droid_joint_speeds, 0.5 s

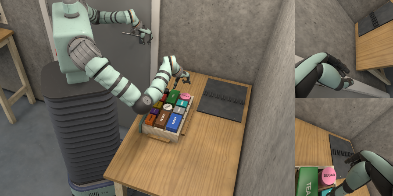R joints 39 38 -44 100 53 -86 70, 511 -142 163, 0 1 -100, 99 16 0, 57, tips 13 -8 104, 13 87 105, 5 37 61. L joints 20 52 -26 130 64 -106 84, 408 238 219, 0 0 -100, -100 0 0, 13, tips 13 -26 105, 18 -52 106, 3 -52 105. Torso joints 376. Base. Camera 24 -1218 1136, 19 71 -68, 97 -25 1

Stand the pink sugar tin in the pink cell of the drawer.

[-0.03, 0.02, 0.01, 0.09, 0.01, -0.05, 0.05, 0.26, 0.000, 0.000, 0.000, 0.000, 0.000, -0.002, 0.000, 0.000, 0.000, 0.00, 0.00, 0.00, 0.00, 0.00, 0.00, 0.00, 0.83, 0.000, 0.000, 0.000, 0.000, 0.000, 0.000, 0.000, 0.000, 0.000, 0.000, 0.000, 0.000, 0.000]
